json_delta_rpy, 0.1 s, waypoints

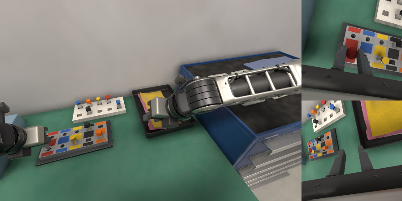R 411 -138 130, 56 32 -76, -5 -91 -42, 29. L 487 218 74, 54 -3 -84, -5 -100 0, 24. Base. Head -20 40. Camera 120 -29 466, 72 -26 -64, -34 -94 0

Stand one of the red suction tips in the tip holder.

{"right": {"position": {"x": 0.0, "y": -0.1, "z": 0.0}, "rotation": {"roll": -0.6, "pitch": -0.2, "yaw": 0.0}}, "left": {"position": {"x": 0.0, "y": 0.0, "z": -3.1}, "rotation": {"roll": -0.1, "pitch": -0.1, "yaw": -0.1}, "grip": 0.00}, "base": {"forward": -0.2, "left": 0.1, "turn_left": 0.0}, "head": {"pan": 0.1, "tilt": 0.2}}
